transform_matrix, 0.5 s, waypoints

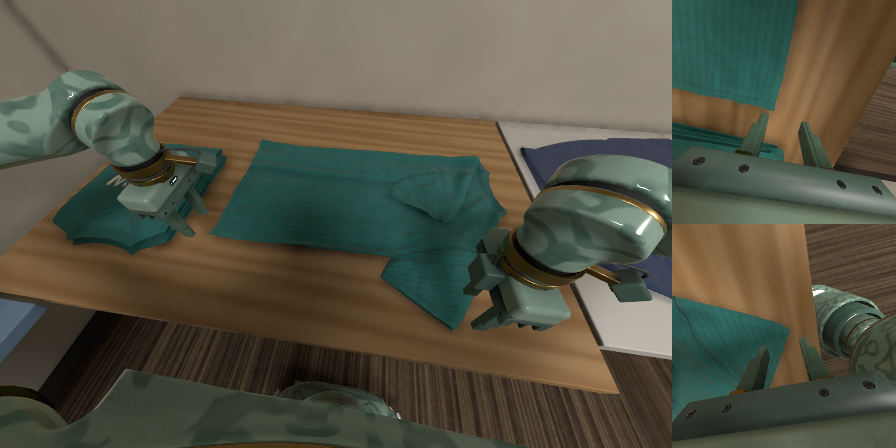R 323 -187 89, -9 0 -100, -100 0 9, 43. L 410 322 91, 0 0 -100, -100 -1 0, 43. Base. Head 9 54. Camera 189 11 447, 58 9 -81, 15 -99 0
right matrix: 0.001 -0.996 -0.094 0.323 -1.000 -0.001 -0.002 -0.187 0.002 0.094 -0.996 0.089; gripper: 0.043
left matrix: 0.010 -1.000 0.004 0.410 -1.000 -0.010 -0.004 0.322 0.004 -0.004 -1.000 0.091; gripper: 0.043
base: 0.000 0.000 0.000
head: 0.150 0.948

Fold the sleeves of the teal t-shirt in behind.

right matrix: 0.010 -1.000 0.003 0.335 -1.000 -0.010 0.002 -0.182 -0.002 -0.003 -1.000 0.047
left matrix: 0.010 -1.000 0.003 0.448 -1.000 -0.010 -0.003 0.321 0.003 -0.003 -1.000 0.048
